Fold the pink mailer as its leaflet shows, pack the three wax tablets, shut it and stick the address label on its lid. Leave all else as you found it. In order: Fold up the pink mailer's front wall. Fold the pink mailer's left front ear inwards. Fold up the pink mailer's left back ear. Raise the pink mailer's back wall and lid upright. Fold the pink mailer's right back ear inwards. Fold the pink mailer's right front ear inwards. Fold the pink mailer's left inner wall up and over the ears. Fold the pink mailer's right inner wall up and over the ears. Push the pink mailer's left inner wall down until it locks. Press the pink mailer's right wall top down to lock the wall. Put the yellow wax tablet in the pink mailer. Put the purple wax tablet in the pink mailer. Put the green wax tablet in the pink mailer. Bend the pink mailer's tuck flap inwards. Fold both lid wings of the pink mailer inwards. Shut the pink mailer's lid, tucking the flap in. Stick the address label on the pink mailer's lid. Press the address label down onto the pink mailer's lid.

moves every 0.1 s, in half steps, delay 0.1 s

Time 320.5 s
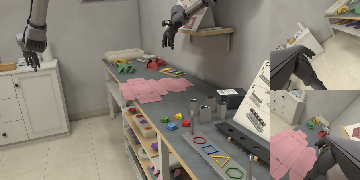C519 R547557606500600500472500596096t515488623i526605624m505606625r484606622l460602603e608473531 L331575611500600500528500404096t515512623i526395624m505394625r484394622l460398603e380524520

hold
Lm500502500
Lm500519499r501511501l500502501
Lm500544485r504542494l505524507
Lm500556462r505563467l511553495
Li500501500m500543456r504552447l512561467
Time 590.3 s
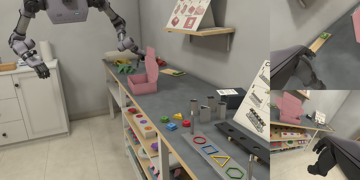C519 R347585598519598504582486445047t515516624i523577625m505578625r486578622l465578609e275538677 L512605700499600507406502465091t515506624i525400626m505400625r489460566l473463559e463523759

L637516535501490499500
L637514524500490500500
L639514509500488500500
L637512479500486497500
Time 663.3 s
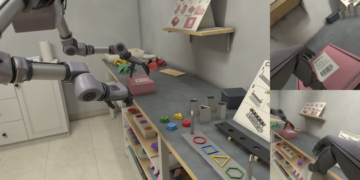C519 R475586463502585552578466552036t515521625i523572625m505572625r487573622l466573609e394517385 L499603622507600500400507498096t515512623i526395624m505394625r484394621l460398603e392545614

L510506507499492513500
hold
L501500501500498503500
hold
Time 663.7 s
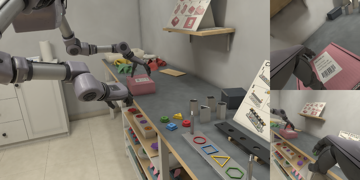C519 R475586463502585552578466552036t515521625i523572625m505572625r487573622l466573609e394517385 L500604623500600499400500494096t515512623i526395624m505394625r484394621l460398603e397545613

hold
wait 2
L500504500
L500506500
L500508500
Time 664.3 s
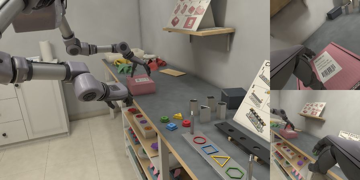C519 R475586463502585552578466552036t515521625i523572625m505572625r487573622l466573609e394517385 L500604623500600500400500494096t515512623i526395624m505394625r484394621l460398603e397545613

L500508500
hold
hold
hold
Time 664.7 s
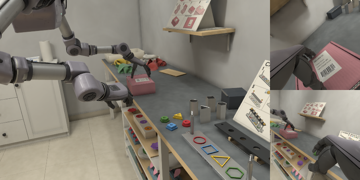C519 R475586463502585552578466552036t515521625i523572625m505572625r487573622l466573609e394517385 L500605623500600500400500494096t515512623i526395624m505394625r484394621l460398603e397546613

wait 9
L499504499508500497500
L500508497514500497500
L499510496511500497500
L501506499
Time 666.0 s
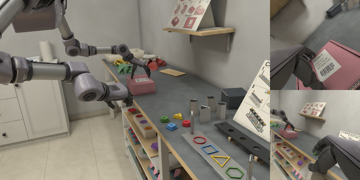C519 R475586463502585552578466552036t515521625i523572625m505572625r487573622l466573609e394517385 L500607623501600506400502494096t515512623i526395624m505394625r484394621l460398603e396547612

hold
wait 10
L500502500
L500504500
hold
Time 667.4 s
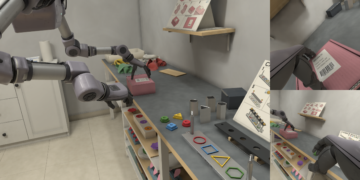C519 R475586463502585552578466552036t515521625i523572625m505572625r487573622l466573609e394517385 L500607623502600507400502494096t515512623i526395624m505394625r484394621l460398603e396547611

hold
hold
Lm500499500
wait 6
L497502500t500497501i500504501m500503500r500504500l501503502
Lm500504500
L494500500t500497501m500505500
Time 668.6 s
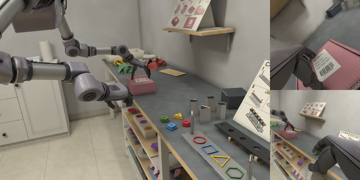C519 R475586463502585552578466552036t515521625i523572625m505572625r487573622l466573609e394517385 L500608623502600507400503494096t515512623i526395625m505394625r484394621l460398603e396547611

L494500500t501497501m500505501
Lm500502501
hold
hold
L496502499t500496500i500504500m500503499r500504500l500502501
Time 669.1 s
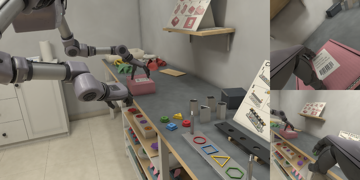C519 R475586463502585552578466552036t515521625i523572625m505572625r487573622l466573609e394517385 L499607623502600507400503494095t515508624i526398625m505398626r484398621l461401605e395547611

L494502500t500494502i500504501m500501500l501503501
L494502500t500483503i499509502m500504500
L494500500t501474502i499513502m500507501r500505500l501504502
Lt501478502i499512502
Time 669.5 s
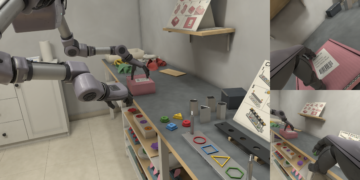C519 R475586463502585552578466552036t515521625i523572625m505572625r487573622l466573609e394517385 L498607623502600507400502494089t515504625i525401626m505399625r485401621l462404606e394547611

Lt501486500r500500501l500499500
Lt500519497i501493498m500497499
Lt500524496i501491497
Lt500520497i501492498m500501500r500502500l500502501
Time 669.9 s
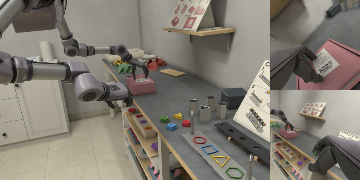C519 R475586463502585552578466552036t515521625i523572625m505572625r487573622l466573609e394517385 L498607623502600507400503494064t515486627i524409627m505405626r485403622l462404606e394547612

L501494499t500501499i500500499m500507500r501506499l501505502
L503484497t500490500i499507500m500511500r501509499l502508503
L508486489499502501500t500487501i499511501m500510500r501510500l502509502
L517494477496502501500t500494500i499506500m500504500r500505500
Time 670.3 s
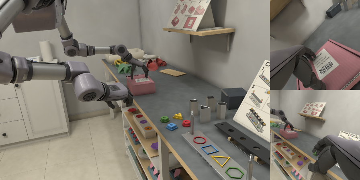C519 R475586463502585552578466552036t515521625i523572625m505572625r487573622l466573609e394517385 L498606623502600507400502494079t515501624i525405625m505409625r485408621l463408608e394546612

L523498469496502501500t500495500i499506500m500503500r500504500
L518498470496502501500t500497500i500504500r500502500
L511498483t500497500i500502500m500502500
Lt500490500i500505500m500504500
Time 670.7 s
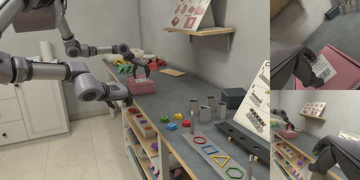C519 R475586463502585552578466552036t515521625i523572625m505572625r487573622l466573609e394517385 L502605617501600504400501496063t516492625i524414625m505415625r486415621l464415609e398548609

L500508500t499500500i500501500m500501500
L499514499t499501500m500499500
L499516499m500498500
L500512500
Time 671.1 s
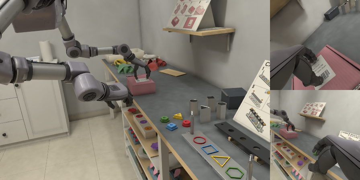C519 R475586463502585552578466552036t515521625i523572625m505572625r487573622l466573609e394517385 L502606617501600504400501496058t515489625i524416625m505417625r486415622l464415609e398549608

L499508501
hold
L497508503500500503500i500498500
hold
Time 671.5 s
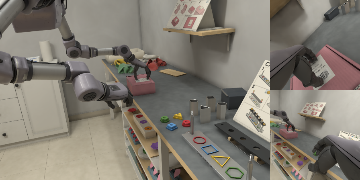C519 R475586463502585552578466552036t515521625i523572625m505572625r487573622l466573609e394517385 L502607616502600503400502496060t515491625i524417625m505415625r486415622l464415609e398549608

hold
Li500497500
L497506500t500499500i500501500m500502500r500502500l501503500
Lt500495500i499506500m500505500r500505500l501506500
Lt500492500i499509500m500509500r501508500l502509500
L496506501t500489500i499512500m500511500r501510500l502510500
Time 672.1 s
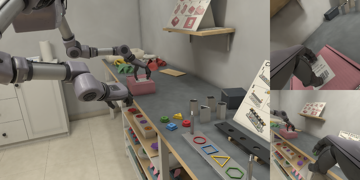C519 R475586463502585552578466552036t515521625i523572625m505572625r487573622l466573609e394517385 L503607616502600503400502496055t515489625i524418625m505418625r486418622l465419609e398549608

Lt500489500i499512500m500511500r501511500l502510500
Lt500490500i499512500m500511500r501512500l502510500
Lt500490500i499512500m500511500r501512500l502510500
Lt500489500i499512500m500511500r501511500l502510500
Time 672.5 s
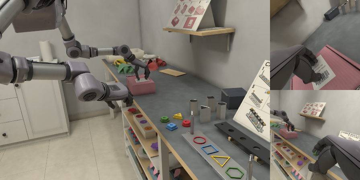C519 R475586463502585552578466552036t515521625i523572625m505572625r487573622l466573609e394517385 L503607617502600503400502496031t515476625i523429626m505432625r487432622l467432609e398549608

Lt500490500i499506500m500505500r500505500l501505500
Lt500495500i499506500m500504500r500504500l501504500
Lt500499499i500504499m500501500
Lt501495498i499507498m500503499l500501500
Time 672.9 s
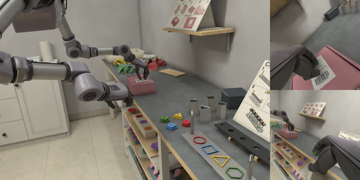C519 R475586463502585552578466552036t515521625i523572625m505572625r487573622l466573609e394517385 L503607617502600503400502496013t515466625i522437626m505440625r488440622l469440609e399549608

Lt501490497i499509498m500504499
Lt501487496i499509498m500504499
Lt500494498i500506498r501506500l501505500
Lt499507502i500497501m500498501r500500499l500501500
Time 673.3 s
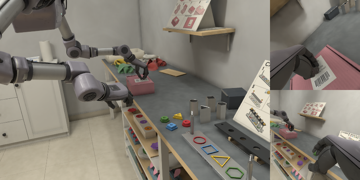C519 R475586463502585552578466552036t515521625i523572625m505572625r487573622l466573609e394517385 L502607617501600503400501496000t516457621i521445624m505444624r488441622l469440609e399549608

Lm500497501r500499500l500499500
Li500495502
Lt500503501
Lt500502501i500495502m500498500
Lt500502501i500494502
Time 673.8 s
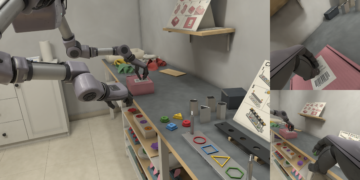C519 R475586463502585552578466552036t515521625i523572625m505572625r487573622l466573609e394517385 L502607617501600503400501496006t515464624i521444625m505441625r488441622l469440609e398549608

hold
Lt500503501i501493502m500500501
Lm500501500
Li501492502m500501500
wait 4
Lt500503501i501493502
hold
hold
L497486500t501506500i501489502m500497500r500497500l499497500
L493462507500500500500t501510500i501485502m500493500r499493500l499494500
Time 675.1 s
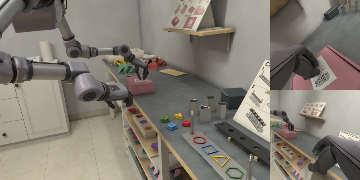C519 R475586463502585552578466552036t515521625i523572625m505572625r487573622l466573609e394517385 L502607617501600503400501496010t515466625i522440626m505441625r488441622l469440609e399549608

L483440528500504494500t500510499i501490499m500490500r499491500l498493500
L467430552497508489500t499509499m500489500r499491500l498490500
L455430568497512486500t499508499i500496498m500489500r499490500l498490500
L450432572496512484500m500493500r499492500l498492500
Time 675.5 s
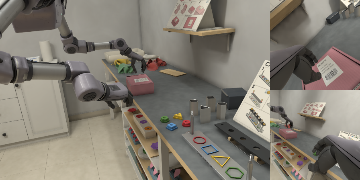C519 R475586463502585552578466552036t515521625i523572625m505572625r487573622l466573609e394517385 L497594624506600502400506500034t515477624i523427626m505430625r487431622l467430609e392543617

L450434575496512484500t500503500i500498500
L452438574494512486500
L469460548497506492500
L490488518
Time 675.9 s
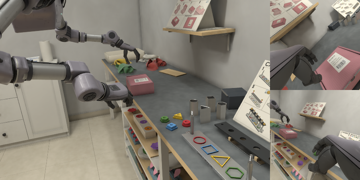C519 R475586463502585553578466552036t515521625i523572625m505572625r487573622l466573609e394517385 L487581639516599499402516508042t515481624i523425625m505425625r487424622l466424609e379525633

hold
hold
hold
hold
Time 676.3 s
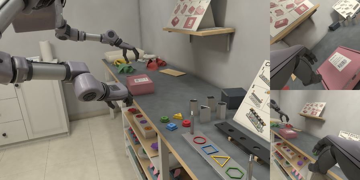C519 R475586463502585552578466552036t515521625i523572625m505572625r487573622l466573609e394517385 L487580639517599499402517508042t515481624i523425625m505425625r487424622l466424609e378522635

hold
hold
hold
hold
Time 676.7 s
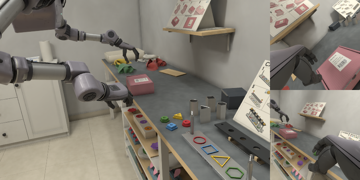C519 R475586463502585552578466552036t515521625i523572625m505572625r487573622l466573609e394517385 L487580639517599499402517508042t515481624i523425625m505425625r487424622l466424609e378522635

hold
hold
hold
hold
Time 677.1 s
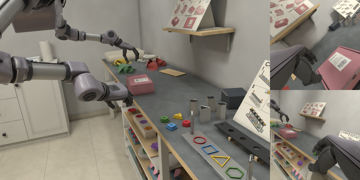C519 R475586463502585552578466552036t515521625i523572625m505572625r487573622l466573609e394517385 L487580639517599499402517508042t515481624i523425625m505425625r487424622l466424609e378522635

done
